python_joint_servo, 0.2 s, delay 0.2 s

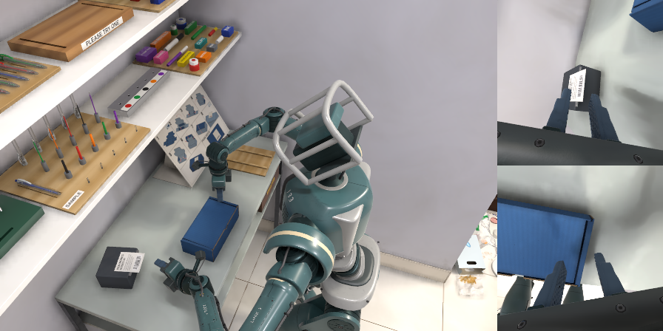R joints 80 34 -82 106 83 -94 49, 431 -109 868, 0 1 -100, 37 -93 -1, 40. L joints 66 82 -96 130 -14 -30 13, 474 257 882, 87 -32 -37, -40 -3 -91, 26. Torso joints 324. Base. Camera -53 819 1984, 27 -68 -68, -93 -36 -1
right.servo_j([1.392, 0.594, -1.427, 1.846, 1.442, -1.645, 0.852])
right.gripper.move(0.040)
left.servo_j([1.152, 1.425, -1.682, 2.266, -0.245, -0.531, 0.224])
left.gripper.move(0.026)
torso.move(0.324)
base.move(0.000, 0.000, 0.000)

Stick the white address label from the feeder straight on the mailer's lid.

right.servo_j([1.404, 0.653, -1.425, 1.812, 1.455, -1.637, 1.053])
left.servo_j([0.917, 1.341, -1.636, 2.050, -1.058, -0.656, 0.806])
torso.move(0.325)
